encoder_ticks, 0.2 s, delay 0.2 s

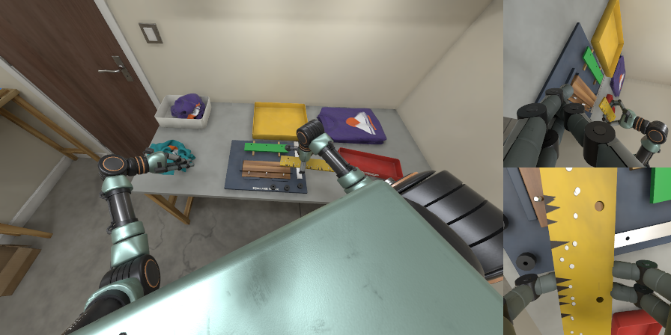R joints -2 35 106 25 -100 44, 413 -430 896, 3 -18 -98, 80 -58 14, 45, tips 0 -34 133, 12 29 130, -12 28 129. L joints 22 0 84 58 -88 109, 573 36 1008, 18 -85 -50, 10 -49 87, 0, tips 0 -26 140, 12 -24 156, -12 -27 158. Torso joints 806. Base. Camera 116 -30 1554, 48 -22 -85, -42 -91 0
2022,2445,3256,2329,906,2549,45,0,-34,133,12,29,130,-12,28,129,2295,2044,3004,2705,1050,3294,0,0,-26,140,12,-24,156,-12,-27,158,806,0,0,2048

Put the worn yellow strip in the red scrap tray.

1945,2640,3199,2439,1034,2616,30,0,-7,121,12,8,122,-12,8,120,2295,2044,3004,2705,1050,3293,0,0,-34,135,12,-18,156,-12,-20,157,806,0,0,2048
